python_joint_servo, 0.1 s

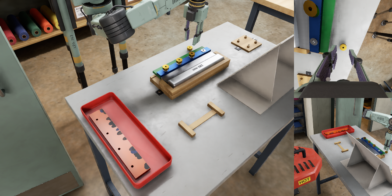R joints 10 112 -72 106 -63 100 -13, 514 325 63, 0 0 -100, -91 -41 0, 36. Torso joints 567. Base. Camera 1213 -238 603, -62 30 -73, 45 89 -1
arm.servo_j([0.180, 1.956, -1.253, 1.852, -1.102, 1.744, -0.218])
arm.gripper.move(0.036)
torso.move(0.567)
base.move(0.000, 0.000, 0.000)

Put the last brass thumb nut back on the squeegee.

arm.servo_j([0.189, 1.942, -1.266, 1.875, -1.117, 1.728, -0.215])
